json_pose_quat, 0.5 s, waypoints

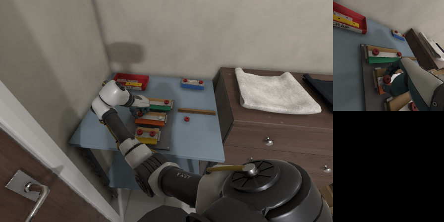R 547 -295 56, 0 1 -100, 8 -100 -1, 26, tips 15 26 125, 24 66 125, 7 67 125, -10 42 56, -22 41 51. Base. Head -39 44. Camera 71 -55 611, 53 -45 -72, -63 -77 2
{"arm": {"position": [0.547, -0.295, 0.056], "rotation": [0.003, -0.999, -0.039, -0.001], "gripper": 0.026, "thumb": [0.015, 0.026, 0.125], "index": [0.024, 0.066, 0.125], "middle": [0.007, 0.067, 0.125], "ring": [-0.010, 0.042, 0.056], "little": [-0.022, 0.041, 0.051]}, "base": [0.000, 0.000, 0.000], "head": [-0.688, 0.771]}

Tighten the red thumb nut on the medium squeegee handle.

{"arm": {"position": [0.546, -0.296, 0.057], "rotation": [0.003, -0.828, -0.560, 0.000], "gripper": 0.035, "thumb": [0.015, 0.022, 0.125], "index": [0.024, 0.072, 0.125], "middle": [0.007, 0.073, 0.125], "ring": [-0.010, 0.040, 0.066], "little": [-0.021, 0.040, 0.057]}, "head": [-0.686, 0.772]}
